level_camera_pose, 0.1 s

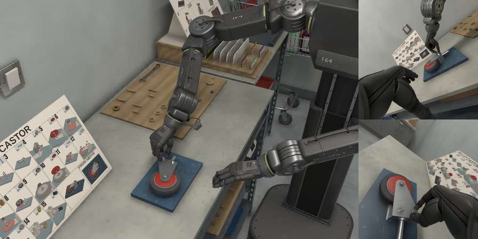R -54 868 925, 0 100 0, -79 0 -61, 2, tips 14 28 104, 14 48 105, 6 38 59, -8 34 53, -18 34 47. L 152 822 761, -29 96 3, 95 29 -11, 81, tips 13 10 103, 18 -89 104, 3 -90 105, -11 -90 102, -24 -88 86. Base. Camera 938, 0 61 79, 100 0 0
R487717481500600500421500439002t500500500i500500500m500500500r500500500l500500500 L538705440471596503595529489081t500500500i500500500m500500500r500500500l500500500 B500500500

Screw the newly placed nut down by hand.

R487717481500600500421500439000t502508496i501493497
